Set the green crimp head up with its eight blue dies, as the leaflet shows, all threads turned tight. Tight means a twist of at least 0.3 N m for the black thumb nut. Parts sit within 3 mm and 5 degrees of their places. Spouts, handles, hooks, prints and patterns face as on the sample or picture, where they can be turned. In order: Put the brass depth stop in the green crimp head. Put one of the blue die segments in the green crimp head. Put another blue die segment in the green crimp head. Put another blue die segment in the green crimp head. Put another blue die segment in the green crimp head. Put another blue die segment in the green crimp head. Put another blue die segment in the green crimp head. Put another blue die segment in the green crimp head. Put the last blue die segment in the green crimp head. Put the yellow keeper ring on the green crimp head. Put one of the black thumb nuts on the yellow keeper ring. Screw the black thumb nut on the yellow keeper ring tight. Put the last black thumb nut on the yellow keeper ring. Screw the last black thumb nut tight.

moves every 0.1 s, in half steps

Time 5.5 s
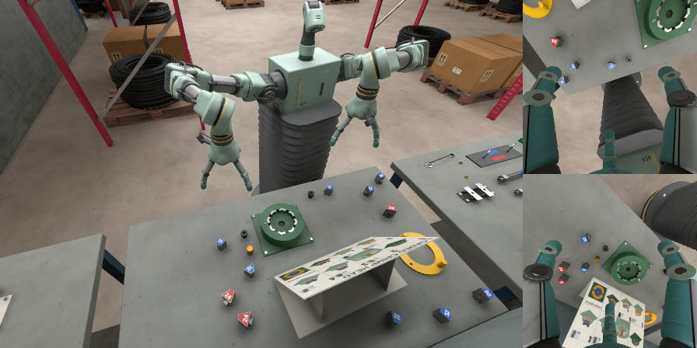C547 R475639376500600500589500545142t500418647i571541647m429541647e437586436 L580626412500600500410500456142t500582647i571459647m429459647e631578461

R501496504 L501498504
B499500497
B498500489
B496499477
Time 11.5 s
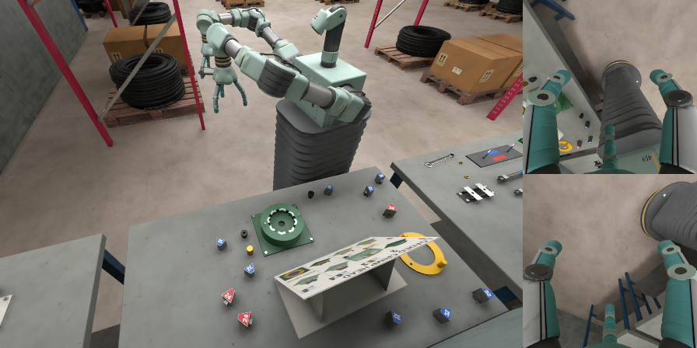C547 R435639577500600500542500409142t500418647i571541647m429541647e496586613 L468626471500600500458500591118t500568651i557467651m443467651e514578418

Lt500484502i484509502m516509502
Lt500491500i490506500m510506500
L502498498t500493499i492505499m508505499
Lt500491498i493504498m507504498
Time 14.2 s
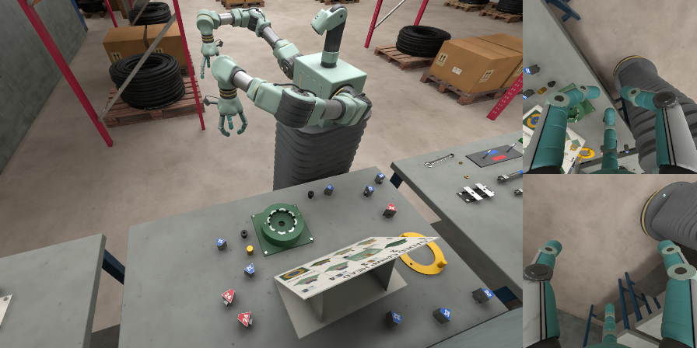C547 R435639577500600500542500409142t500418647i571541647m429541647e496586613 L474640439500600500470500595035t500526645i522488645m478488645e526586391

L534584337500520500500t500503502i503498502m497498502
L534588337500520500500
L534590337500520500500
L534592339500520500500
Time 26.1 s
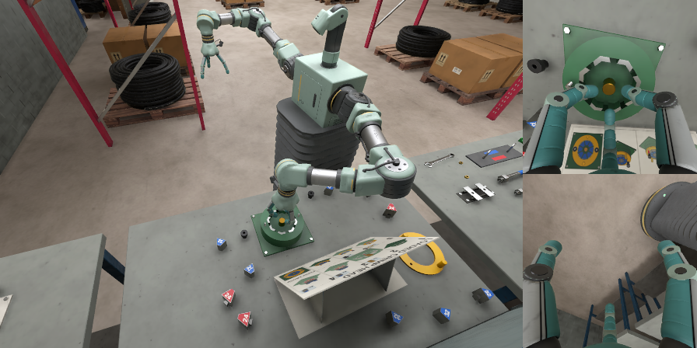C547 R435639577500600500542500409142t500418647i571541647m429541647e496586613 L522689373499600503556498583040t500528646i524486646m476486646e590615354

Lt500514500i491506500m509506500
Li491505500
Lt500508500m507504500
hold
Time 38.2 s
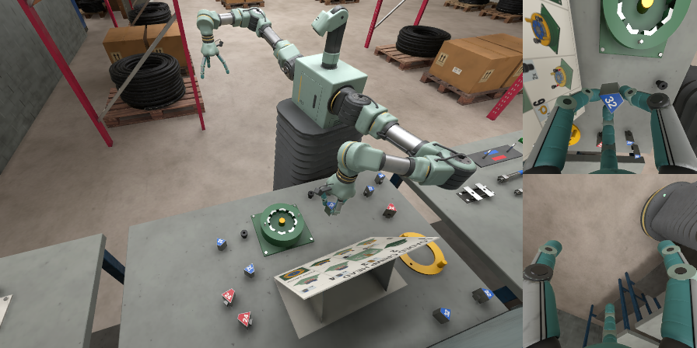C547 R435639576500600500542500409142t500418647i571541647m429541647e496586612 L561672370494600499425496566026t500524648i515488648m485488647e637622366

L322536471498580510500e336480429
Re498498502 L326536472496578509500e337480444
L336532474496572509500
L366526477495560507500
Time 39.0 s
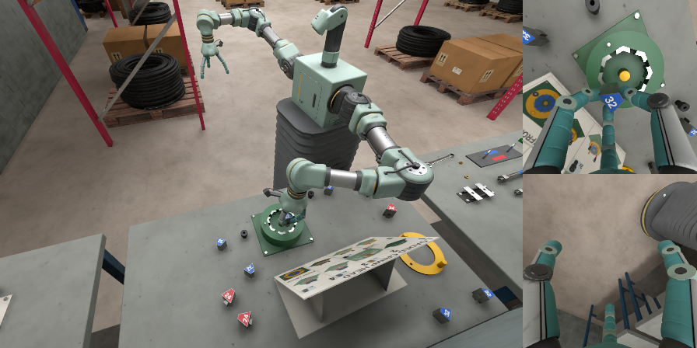C547 R435639576500600500542500409142t500418647i571541647m429541647e496586613 L525680364489599502471495596026t500524648i515488648m485488647e601618355

hold
hold
hold
hold
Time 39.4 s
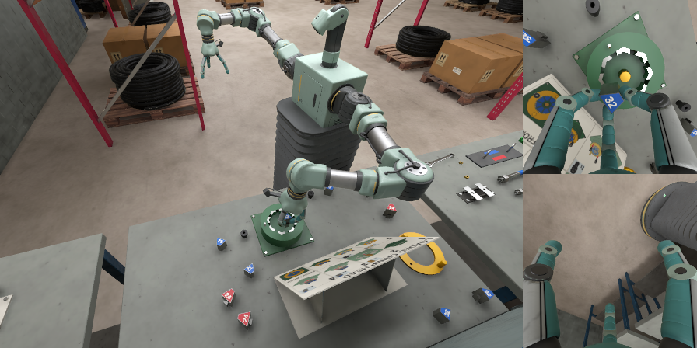C547 R435639576500600500542500409142t500418647i571541647m429541647e496586613 L524680364488599502472495596026t500524648i515488648m485488647e601618355

hold
hold
L504496499
hold
hold
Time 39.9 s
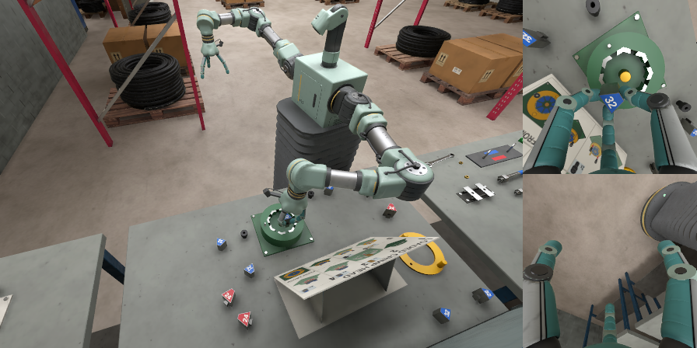C547 R435639576500600500542500409142t500418647i571541647m429541647e496586613 L524680364488599502472495596026t500524648i515488648m485488647e602618355

hold
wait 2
L504500501498500500500
L504504501
L504508501496500501500
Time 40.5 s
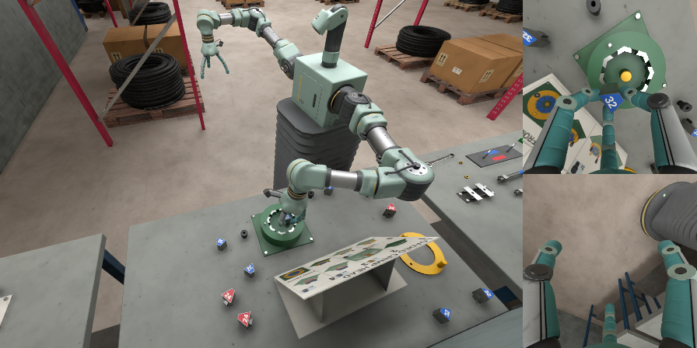C547 R435639576500600500542500409142t500418647i571541647m429541647e496586613 L525681364488599501472495596026t500524648i515488648m485488647e602618355

L504510501
L504512501
L504512501
L502512500
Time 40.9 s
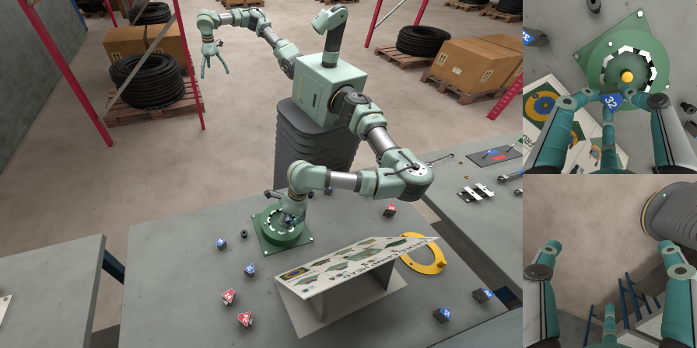C547 R435639576500600500542500409142t500418647i571541647m429541647e496586613 L525683364488599500472496596026t500524648i515488648m485488647e602619355

L502512500
L502512500
L502512500
L502512500
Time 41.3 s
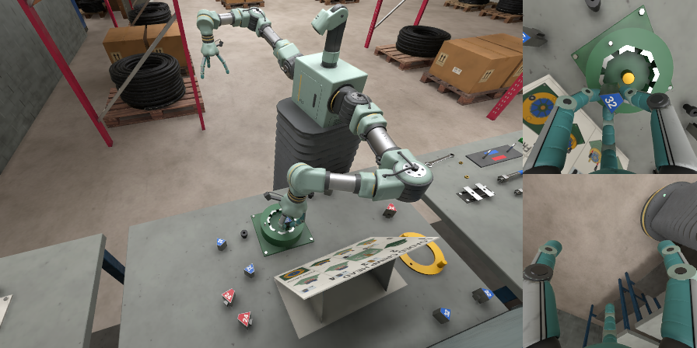C547 R435639576500600500542500409142t500418647i571541647m429541647e496586613 L525685364488599500472496596026t500524648i515488648m485488647e602620355

L502512502
L502512502
L502512502
L504512501
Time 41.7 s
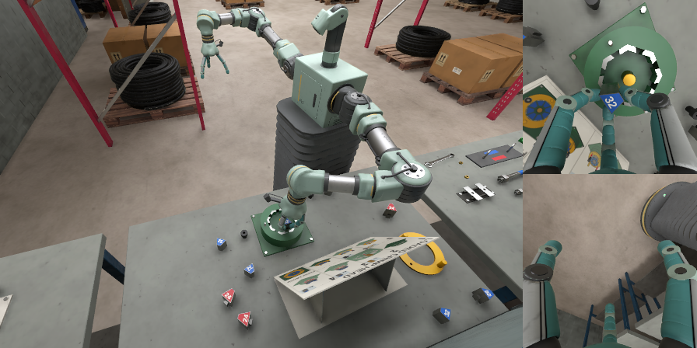C547 R435639576500600500542500409142t500418647i571541647m429541647e496586613 L525688364488599500472496596026t500524648i515488648m485488647e602621355

L504512501
L502512500
L502512500
L502512500
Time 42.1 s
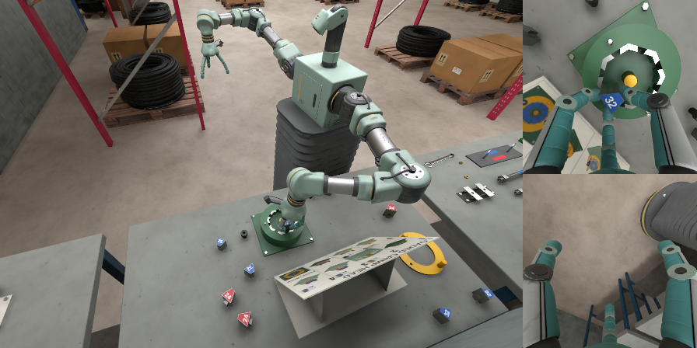C547 R435639576500600500542500409142t500418647i571541647m429541647e496586613 L525690364488599500472496596026t500524648i515488648m485488647e601621355

L502514502
L502514502
L502514502
L502512500
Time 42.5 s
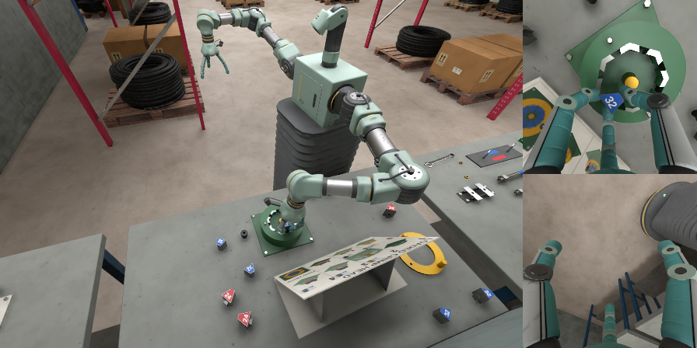C547 R435639576500600500542500409142t500418647i571541647m429541647e496586613 L525693364488599500472496596026t500524648i515488648m485488647e601622355

L502510500
L502510500
hold
hold
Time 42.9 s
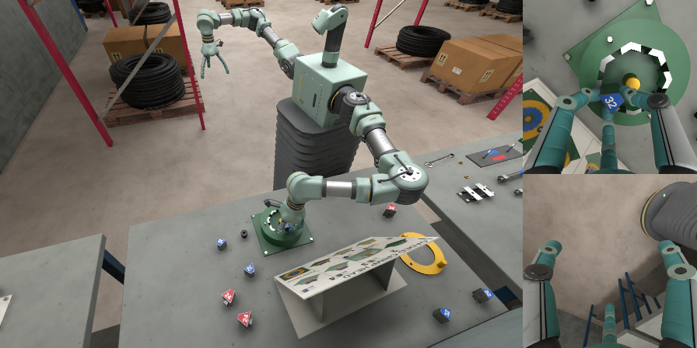C547 R435639577500600500542500409142t500418647i571541647m429541647e496586613 L525695364488599500472496596026t500524648i515488647m485488647e601623355

L502496500
hold
hold
hold
hold
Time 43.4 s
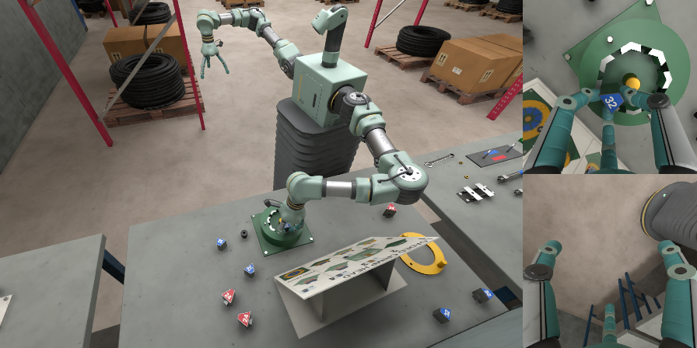C547 R435639576500600500542500409142t500418647i571541647m429541647e496586613 L525695364488599500472496596026t500524648i515488648m485488647e601623355

hold
L502498500t500498498i500503499m500503499
Lt500499500i500501500m500501500
Lt500501500i501500500m499500500
Lt500501500i502499500m498499500
L502498502t500502500i504499500m496499500
Lt500503499i506498500m494498500
Lt500510498i515495499m486495499
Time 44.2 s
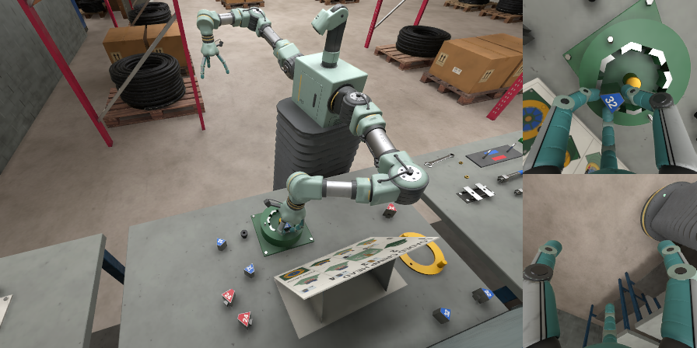C547 R435639577500600500542500409142t500418647i571541647m429541647e496586613 L525695363488599500472496596032t500527648i517486647m483486647e601623355

Lt500510498i514496499m488496499
Lt500504499i509498499m492498499
Lt500499500i502500500
L502496500t500497500m500501500
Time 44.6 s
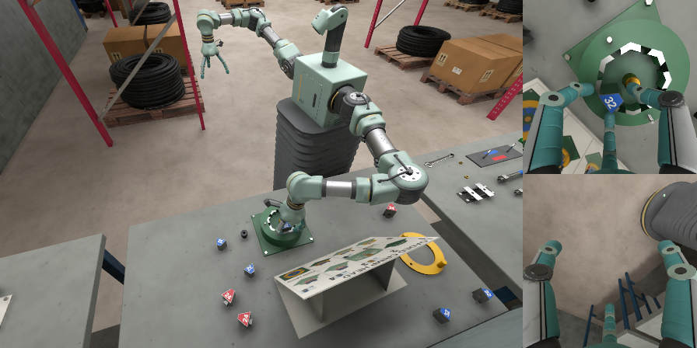C547 R435639577500600500542500409142t500418647i571541647m429541647e496586613 L525695364488599500472496596054t500536647i530482647m471482646e601623355

L502488500i499501500
L502474500
L502454500
L502438500
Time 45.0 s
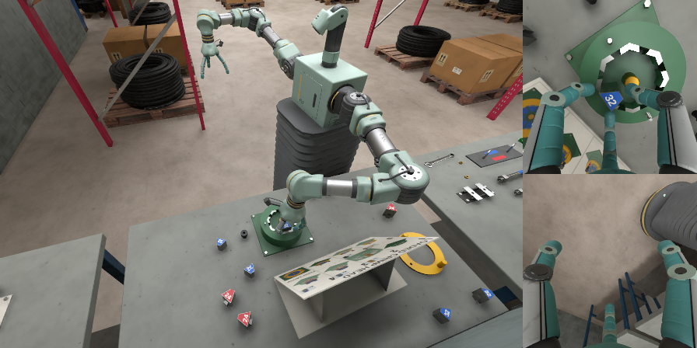C547 R435639577500600500542500409142t500418647i571541647m429541647e496586613 L525692364488599500472496596051t500533647i529483647m471483647e601622355

L502438500
L502448500
hold
L502482500
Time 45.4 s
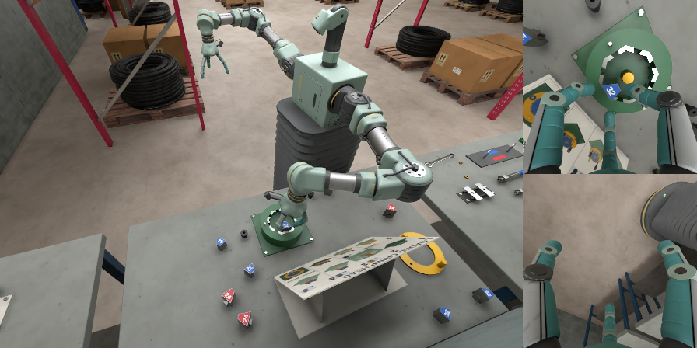C547 R435639577500600500542500409142t500418647i571541647m429541647e496586613 L525685364487599500472496596051t500533647i529483647m471483647e602620355

hold
hold
hold
Lt500503500i499501500m501501500
Lt500508500i489507501m511507501
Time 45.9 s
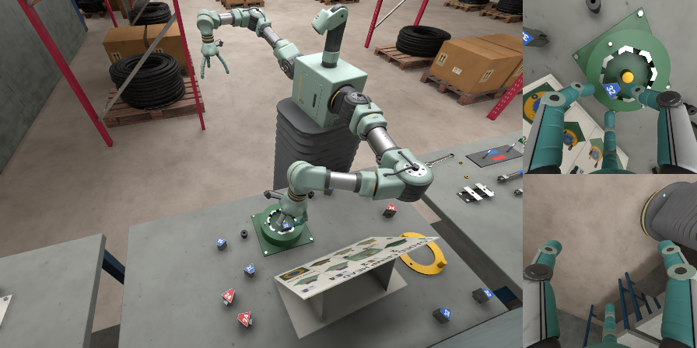C547 R435639577500600500542500409142t500418647i571541647m429541647e496586613 L525683364488599500472496596051t500534647i529483647m471483646e602620355

hold
Li488507500m512507500
hold
hold
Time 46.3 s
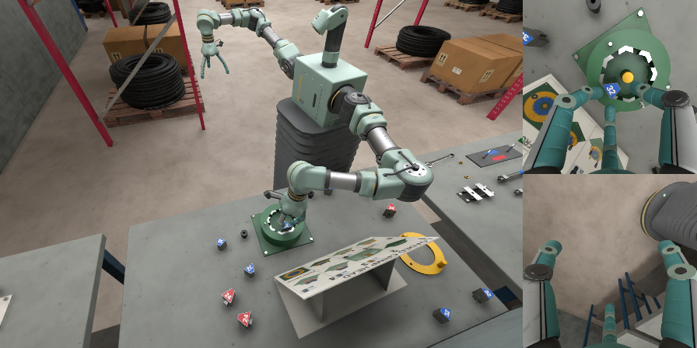C547 R435639577500600500542500409142t500418647i571541647m429541647e496586613 L525683364488599500472496596039t500541647i518490647m482490647e602620355

hold
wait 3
L509486498500494500500
L518472493500486498500
L540448483502464498500
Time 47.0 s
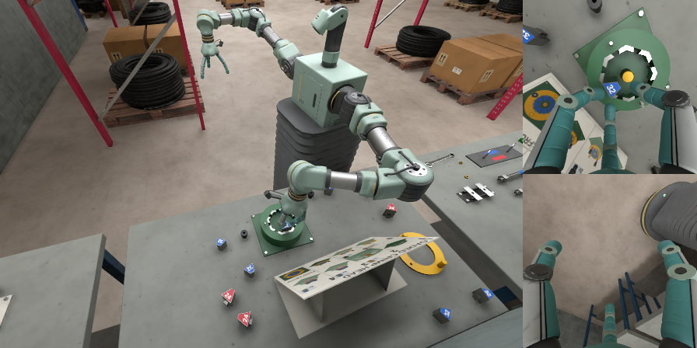C547 R435639577500600500542500409142t500418647i571541647m429541647e496586613 L525683364488599500471496596035t500541647i515491647m485491647e602619355

L562428473504442499500
L584412463506418499500
L599404457507404497500
L606402454507396497500
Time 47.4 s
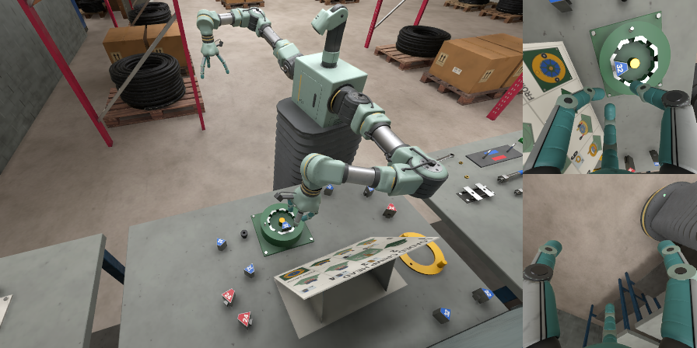C547 R435639577500600500542500409142t500418647i571541647m429541647e496586613 L535671358489599498439495579035t500541647i515491647m485492647e612618357

L608402453507394497500
L609402451506394499500
L611402451504392499500
L611402451504392499500
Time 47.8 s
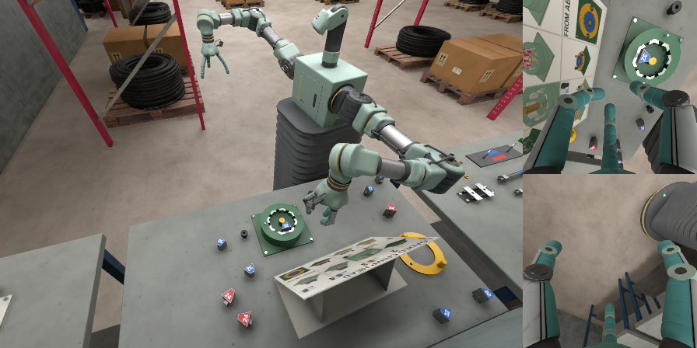C547 R436639577500600500542500409142t500418647i571541647m429541647e496586613 L549658352491599496410493542035t500541647i515491647m485492647e624618360

L610402453504392499500
L612406453504392501500
L615412458504392503500
L627434471502392502500
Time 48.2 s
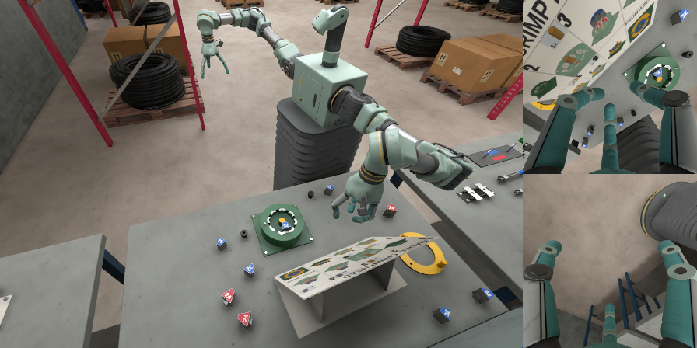C547 R435639576500600500542500409142t500418647i571541647m429541647e496586613 L568643343494600494402492481035t500541647i515491647m485492647e631618363

L641460483502392502500
L659486499502392502500e614484576
L672504507499394504500e627486594
L679514512499394504500e630492609
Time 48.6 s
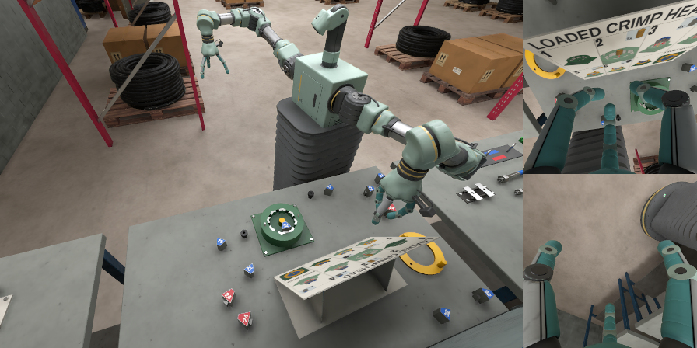C547 R435639576500600500542500409142t500418647i571541647m429541647e496586613 L587638341495600492423491437035t500541647i515491647m485492647e647617373

L680518515497394506500e624494620
L680522517499392506500e613490626
L680524517499392506500e604486633
L678526516499392508500e588482630
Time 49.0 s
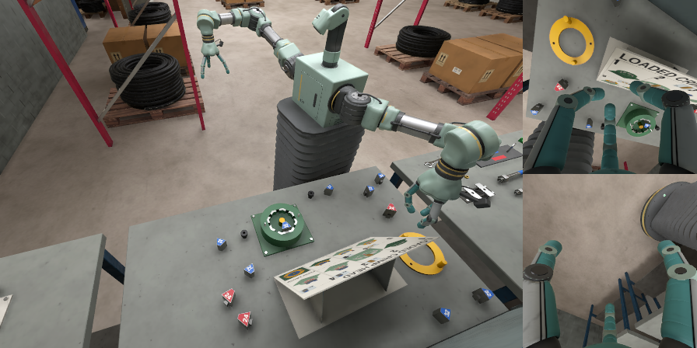C547 R436639577500600500542500409142t500418647i571541647m429541647e495586613 L617642343498599489474489404035t500541647i515491647m485492647e665616391

L675528510497392508500e570492617
L662544491495392507500e550516591
L646564468495394507500e530536556
L625588440494396509500e509556518
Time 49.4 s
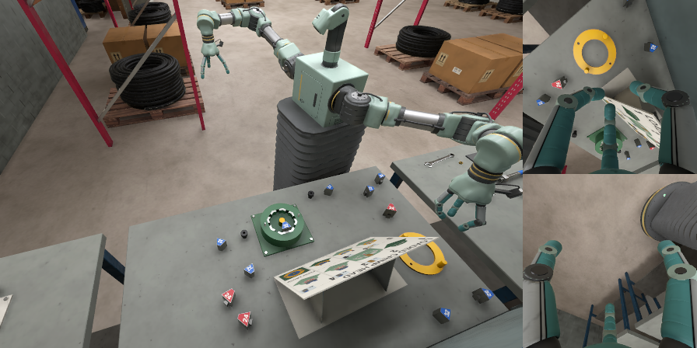C547 R436639577500600500542500409142t500418647i571541647m429541647e495586613 L642648343500599487529487405035t500541647i515491647m485492647e674616406

L611606419494398509500e496558491
L602618407494398511500e486560475
L600624400494398511500e477558461
L598624400492398511500e470552452
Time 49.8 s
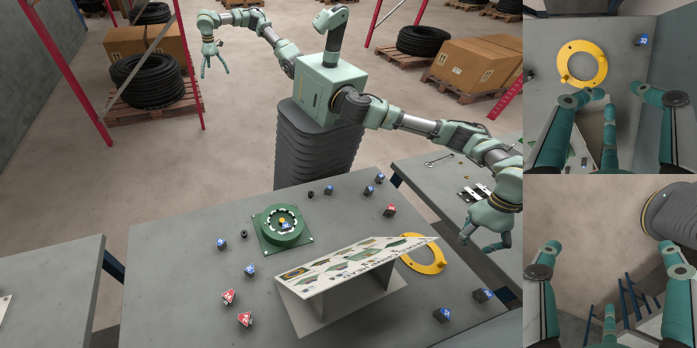C547 R436639576500600500542500409142t500418647i571541647m429541647e495586613 L658664330502599485574489434035t500541647i515491647m485491647e673625404

L596624400492400511500e462544442
L595622402490400510500
L591618405490404510500
L576598418490418508500e439534422
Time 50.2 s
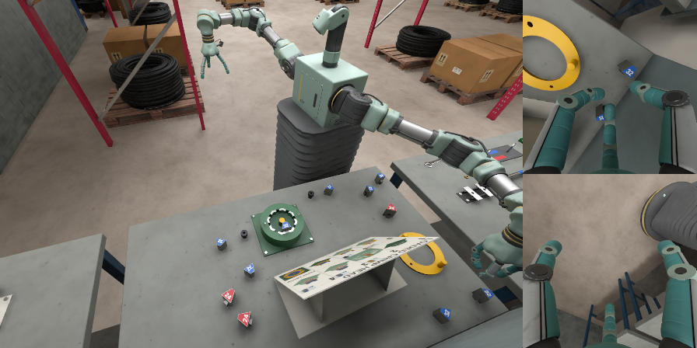C547 R436639576500600500542500409142t500418647i571541647m429541647e495586613 L671681317503598483596492473035t500541647i515491647m485491647e666632395

L559574436493436507500
L538544460495460503500
hold
hold
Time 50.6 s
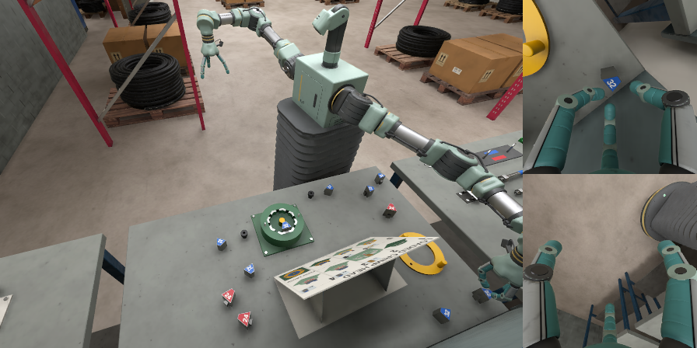C547 R436639576500600500542500409142t500418647i571541647m429541647e495586613 L680693307506598482600496507035t500541647i515491647m485491647e659635386

hold
hold
hold
L498502502500498502500
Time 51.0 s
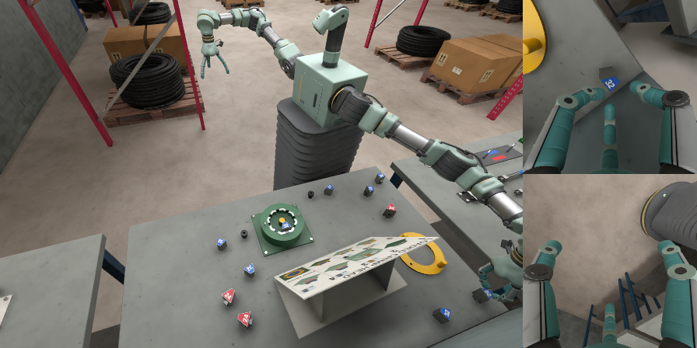C547 R436639576500600500542500409142t500418647i571541647m429541647e495586613 L680693307506598481600495508035t500541647i515491647m485491647e659635385

L496508501
L496518501500496502500
L496528501498494502500
L498538502
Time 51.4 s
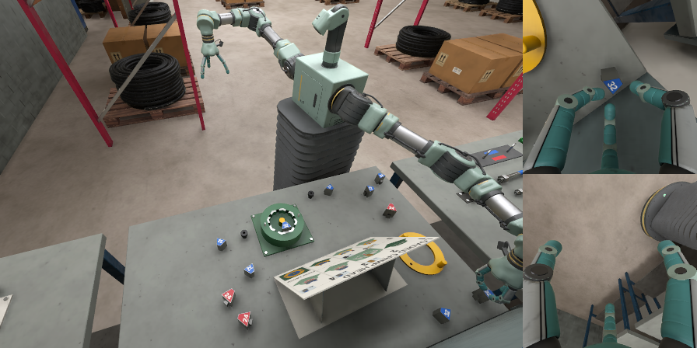C547 R436639576500600500542500409142t500418647i571541647m429541647e495586613 L679696307506598481599496510035t500541647i515491647m485491647e658636385

L498544502498494502500
L500542502500496500500
L502536502
L502524502
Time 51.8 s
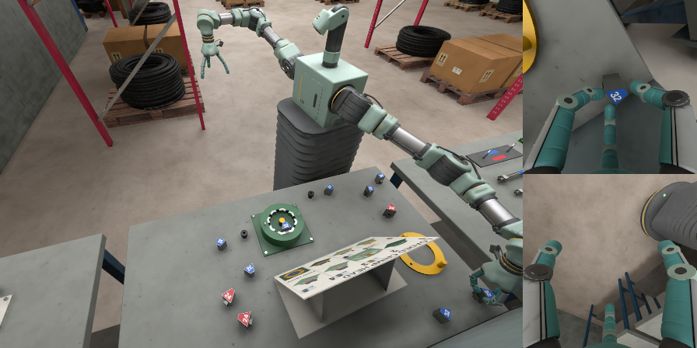C547 R436639576500600500542500409142t500418647i571541647m429541647e495586613 L679703307506598481599496513035t500541647i515491647m485491647e657640385

L504514503
hold
L504502503
hold
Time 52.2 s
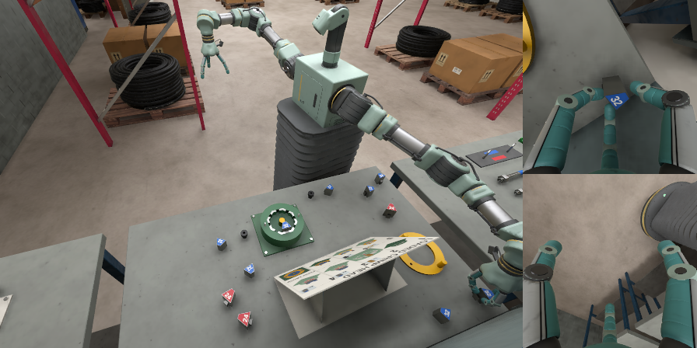C547 R436639576500600500542500409142t500418647i571541647m429541647e495586613 L679704307506598481599496513035t500541647i515491647m485491647e657641385

hold
hold
Lt500490500
Lt500480500
hold
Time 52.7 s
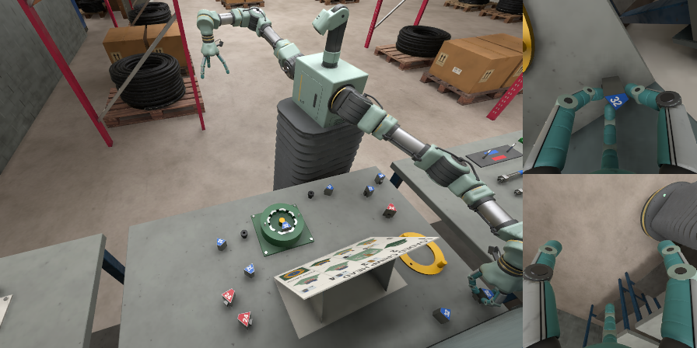C547 R436639576500600500542500409142t500418647i571541647m429541647e495586613 L680704307506598481599496513028t500530647i515491647m485491647e657641385

Lt500484499
Lt500480496i500502499m500502499
Lt500477494i500505498m500505498
Lt500474491i499509497m501509497
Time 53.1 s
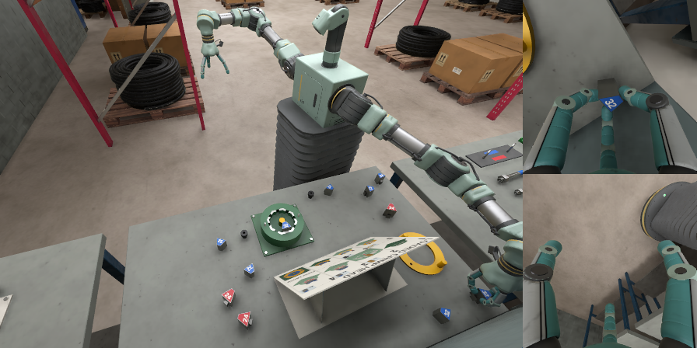C547 R436639576500600500542500409142t500418647i571541647m429541647e495586613 L679704307506598481599496513027t500522649i515485647m485485647e657641385

Lt500474488i499514496m501515496
Lt500475486i498520495m502520495
Lt500477486i495522494m505522494
hold
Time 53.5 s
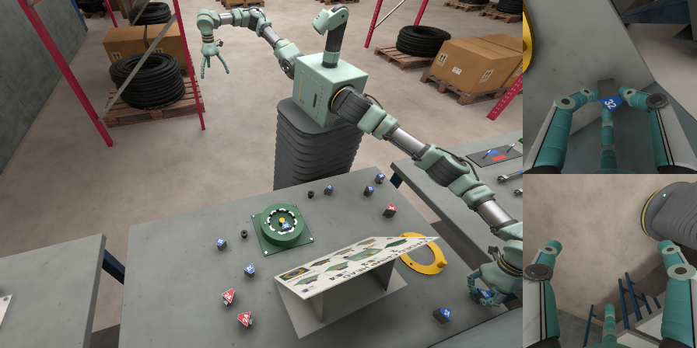C547 R436639576500600500542500409142t500418647i571541647m429541647e495586613 L679704307506598481599496512026t500523648i515487647m485487647e656641385

L502498502
hold
hold
L502490502
L499480504500502500500
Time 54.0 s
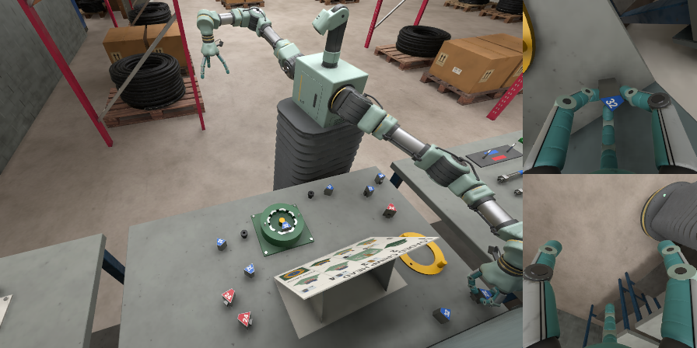C547 R436639576500600500542500409142t500418647i571541647m429541647e495586613 L679704307506598481599496513026t500524648i515488647m485488647e657641385

L490462512500508500500
L475444524503520496500
L453428544505538493500e549474552
L431416567510556490500
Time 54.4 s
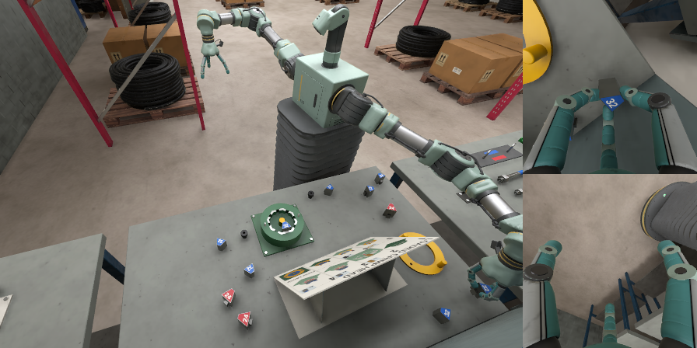C547 R436639576500600500542500409142t500418647i571541647m429541647e495586613 L676697310506598482600494502026t500524648i515488647m485488647e661638389

L408412589512574488500
L393414606514588488500
L387424619517596487500
L388434632517600487500e547440574
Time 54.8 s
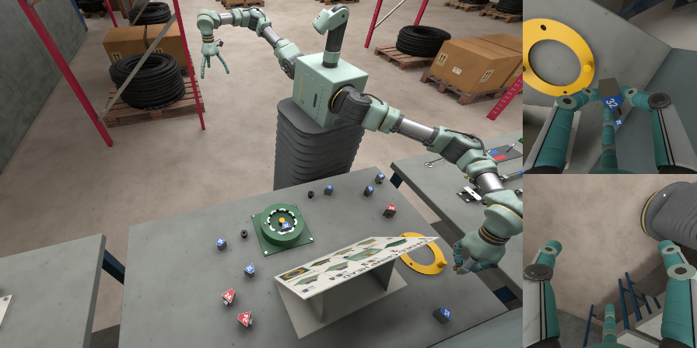C547 R436639576500600500542500409142t500418647i571541647m429541647e495586613 L662686323506599485593489465026t500524648i515488647m485488647e670630400

L396448644516602489500
L409464654518604491500
L419478664518604493500
L426488669518604493500e533460585
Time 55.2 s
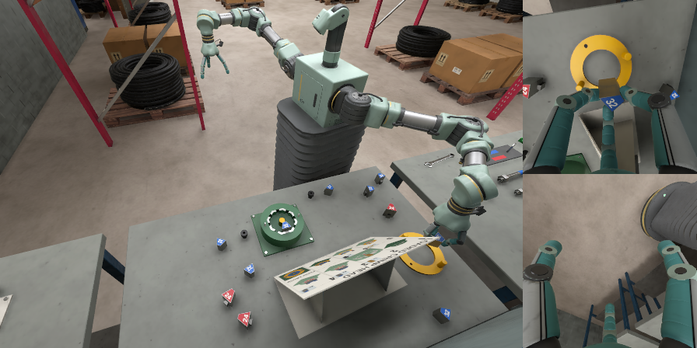C547 R436639576500600500542500409142t500418647i571541647m429541647e495586613 L646680347506599491557489418026t500524648i515488647m485488647e676622412

L430492668517600495500
L432496662517598495500e522450571
L423498644517598497500e507426540
L408498623518600499500e495426503
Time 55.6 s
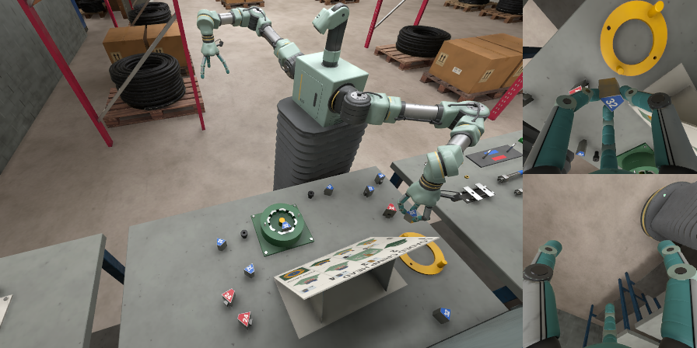C547 R436639577500600500542500409142t500418647i571541647m429541647e495586613 L635679371507600496509495401026t500524648i515488647m485488647e680615423

L383498586518602501500e476446443
L359498549518602501500
L339498515518602503500
L326500493518602503500
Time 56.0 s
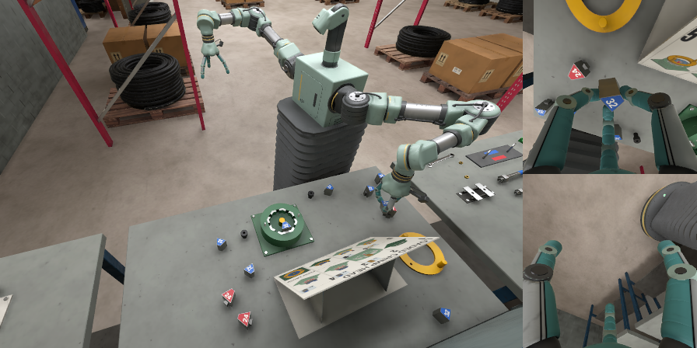C547 R436639577500600500542500409142t500418647i571541647m429541647e495586613 L615679379506600502458504409026t500524648i515488647m485488647e675608411

L320500481517602505500e380514303
L317500479517602505500e360524310
L315498478517602507500e343538325
L315498480517602509500e329542345
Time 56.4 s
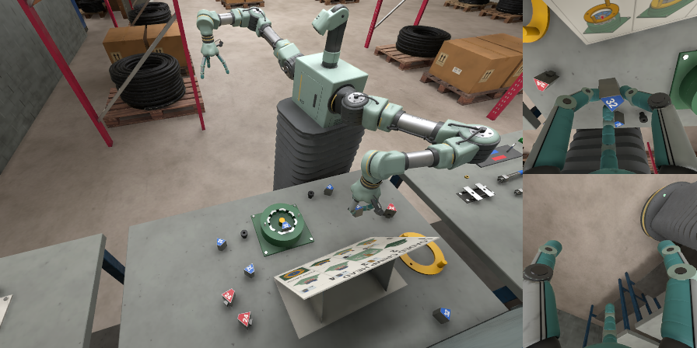C547 R435639576500600500542500409142t500418647i571541647m429541647e495586613 L591680375506600507422509439026t500524648i515488647m485488647e656610382

L315498480516602511500
L315498480516602513500
L315498480516602513500
L315498480516600515500e315560423
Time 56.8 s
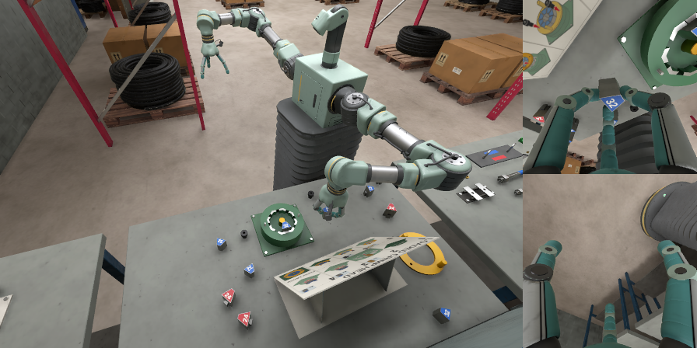C547 R435639576500600500542500409142t500418647i571541647m429541647e496586613 L560680372506599513400507494026t500524648i515488647m485488647e630618363

L325498480516594515500e323548443
L340496483514586515500
L375496485510570514500
L408494489508552512500
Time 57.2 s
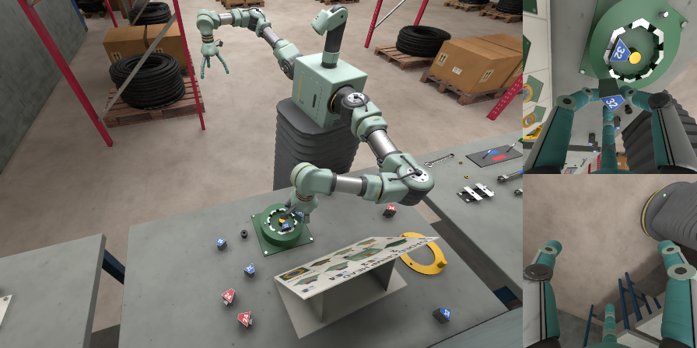C547 R435639576500600500542500409142t500418647i571541647m429541647e496586613 L536680369506598517407499537026t500524648i515488647m485488647e605624355

L446494494505532507500
hold
L490496500
hold
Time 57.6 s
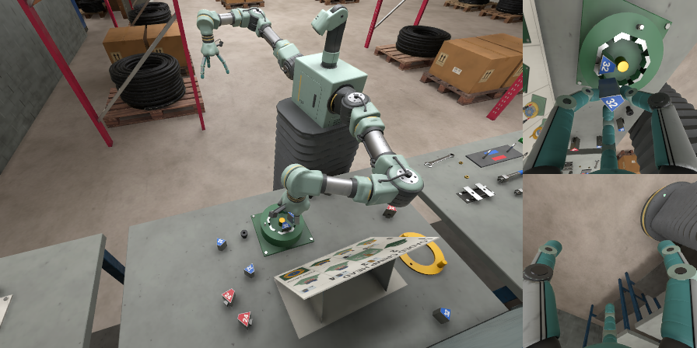C547 R435639577500600500542500409142t500418647i571541647m429541647e496586613 L531680368506598518411497546026t500524648i515488647m485488647e598625354

hold
L502496500500500502500
L502496500
hold
hold
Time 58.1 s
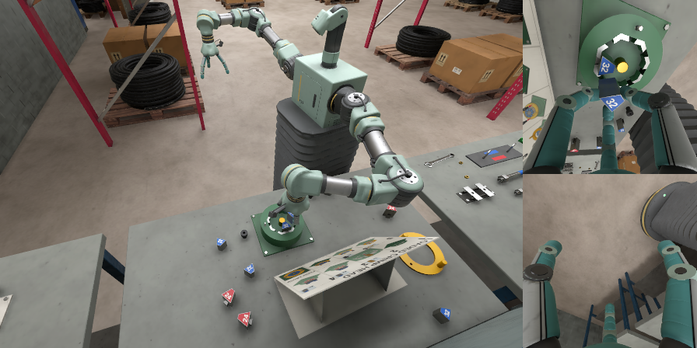C547 R435639576500600500542500409142t500418647i571541647m429541647e496586613 L531680368505598518411496546026t500524648i515488647m485488647e598625354

L504498501
L504502501
L504506501
L504510501498500498500
